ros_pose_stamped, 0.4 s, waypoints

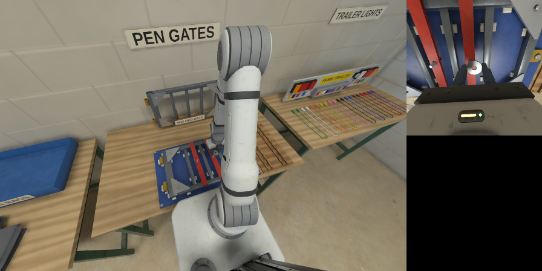R 387 -79 84, 0 0 -100, 5 -100 0, 35. Base. Camera -4 127 776, 60 -20 -78, -31 -95 0
pose: {position: {x: 0.3865, y: -0.0792, z: 0.0845}, orientation: {x: 1.000, y: 0.024, z: 0.000, w: 0.002}}
gripper: {position: 0.0348}
base: {forward: 0.0000, left: 0.0000, turn_left: 0.000}

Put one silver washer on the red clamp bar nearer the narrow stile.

pose: {position: {x: 0.3853, y: -0.0677, z: 0.0817}, orientation: {x: 1.000, y: 0.002, z: 0.001, w: -0.001}}
gripper: {position: 0.0002}
base: {forward: 0.0001, left: 0.0000, turn_left: 0.000}
